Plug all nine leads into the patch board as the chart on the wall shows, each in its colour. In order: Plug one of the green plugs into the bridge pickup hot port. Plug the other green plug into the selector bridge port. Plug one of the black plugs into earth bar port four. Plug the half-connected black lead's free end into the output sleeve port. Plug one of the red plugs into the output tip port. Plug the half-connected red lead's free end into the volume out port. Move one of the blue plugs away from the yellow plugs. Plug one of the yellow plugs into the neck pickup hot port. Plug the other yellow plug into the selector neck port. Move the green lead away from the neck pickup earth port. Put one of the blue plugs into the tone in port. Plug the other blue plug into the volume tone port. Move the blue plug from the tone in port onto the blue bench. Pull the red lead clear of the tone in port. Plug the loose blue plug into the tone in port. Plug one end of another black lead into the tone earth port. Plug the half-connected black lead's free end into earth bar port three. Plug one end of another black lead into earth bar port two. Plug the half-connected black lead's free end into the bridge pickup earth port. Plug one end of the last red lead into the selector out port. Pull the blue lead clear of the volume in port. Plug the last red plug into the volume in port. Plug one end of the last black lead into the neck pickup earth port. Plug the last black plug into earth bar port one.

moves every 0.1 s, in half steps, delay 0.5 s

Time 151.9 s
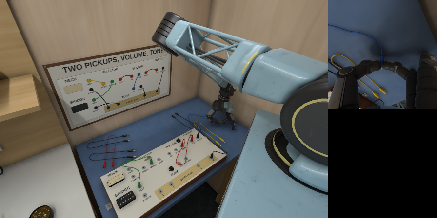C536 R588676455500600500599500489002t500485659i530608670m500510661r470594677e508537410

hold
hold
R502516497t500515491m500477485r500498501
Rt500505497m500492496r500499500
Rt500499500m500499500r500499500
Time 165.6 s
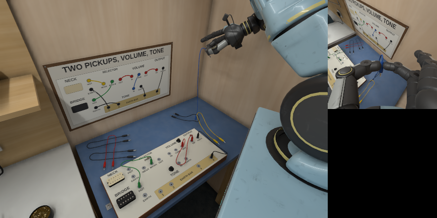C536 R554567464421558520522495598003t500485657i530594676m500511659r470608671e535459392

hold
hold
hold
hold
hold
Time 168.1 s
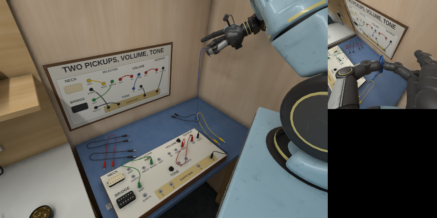C536 R554567464421558520522495598003t500485657i530594676m500511659r470608671e535459392

hold
hold
hold
hold
Rt500513494m500473475
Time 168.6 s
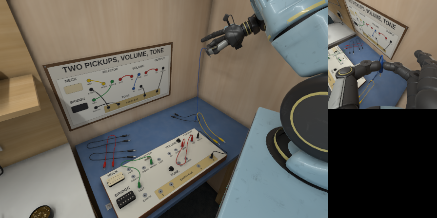C536 R554567464421558520522495598003t500485657i530594676m500511659r470608671e535459392

hold
hold
hold
hold
hold
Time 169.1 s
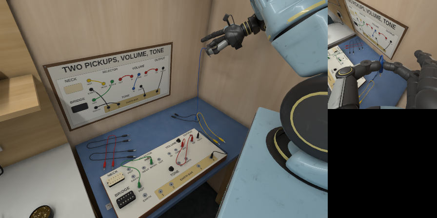C536 R554567464421558520522495598003t500485657i530594676m500511659r470608671e535459392

hold
hold
hold
hold
hold
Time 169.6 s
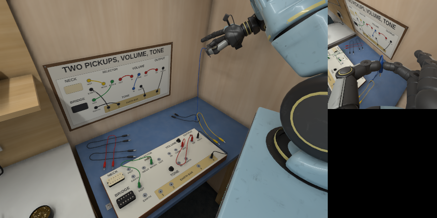C536 R554567464421558520522495598003t500485657i530594676m500511659r470608671e535459392

hold
hold
hold
hold
R506498509499504494500
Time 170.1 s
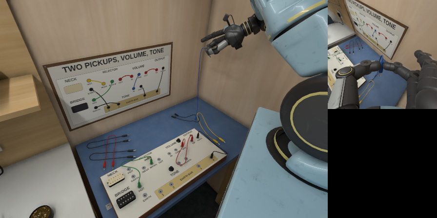C536 R554567464421558520522495598003t500485657i530594676m500511659r470608671e535459392

R518494521498508492500
R530488535496510491500e496504502
R541484547496510491500e503510511
R547482553499510490500e508512514
R545482552499510490500
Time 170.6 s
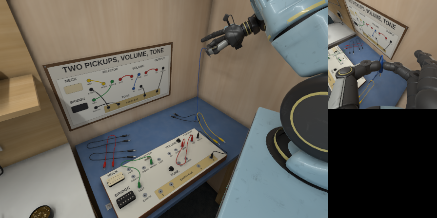C536 R555567465422559521523496597003t500485657i530594676m500511659r470608671e534459392

R536486541498512492500m500472474
R523490528498510492500
R510496514499508494500
hold
hold
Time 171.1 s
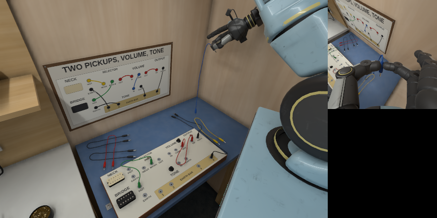C536 R565563477429566526530496595003t500485657i530594676m500511659r470608671e536461394

hold
hold
hold
hold
hold
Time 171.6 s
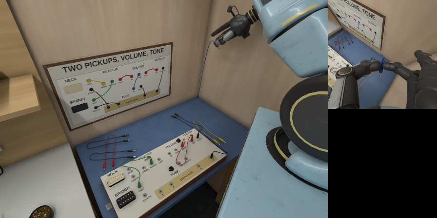C536 R568562481433569528535496593003t500485657i530594676m500511659r470608671e535462394

hold
hold
hold
hold
hold
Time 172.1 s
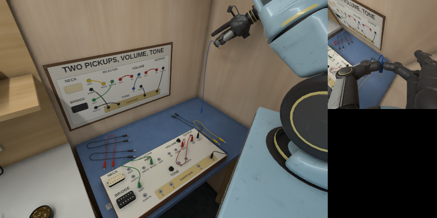C536 R568562481433569529536496593003t500485657i530594676m500511659r470608671e535462394

hold
Rt500513495m500472473
hold
hold
hold
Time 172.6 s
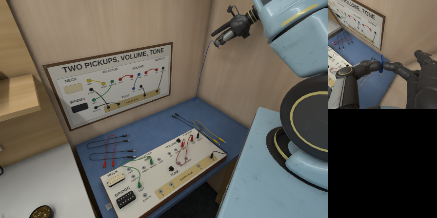C536 R568562481433569529535496593003t500485657i530594676m500511659r470608671e535462394

hold
Rt500517489m500482491
Rt500500501i500524487m500506507r500513490
Rt500503501i500531481m500503507r500517486
Rt500503498i500523484m500500502r500514489
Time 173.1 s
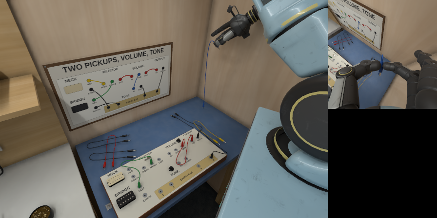C536 R568562481433569529535496593000t500486657i530594676m500504653r470608671e535462394

Rt500511493i500504497m500487493r500502498
Rt500515490i500493506m500480487r500492506
Rt500510494i500492506m500486492r500492506
Rt500505496i500492506m500493496r500492506
Rt500501499i500492506m500499500r500492505
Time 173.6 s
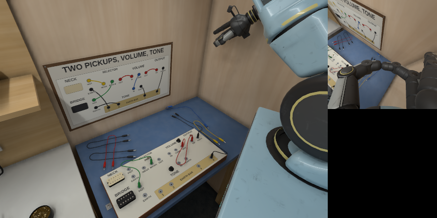C536 R568562481433569529535496593000t500487659i530621660m500508659r470622659e535462394

Rt500499499i500492505m500502501r500492505
Ri500496503r500492505
Ri500502498r500495503
Rr500500501
Rt500506496i500506495m500491495r500504498
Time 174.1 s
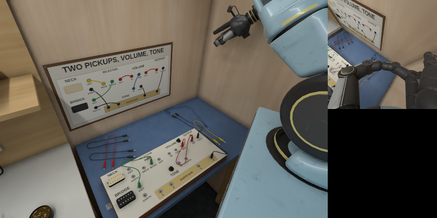C536 R568562481433569529535496593000t500488658i530612667m500507658r470612667e535462394

Rt500513492i500508494m500481487r500502499
Rt500515490i500504497m500478484r500497502
Rt500511493i500497502m500484489r500492505
Rt500506496i500493504m500490494r500492505
Rt500502498i500494504m500496497r500491505
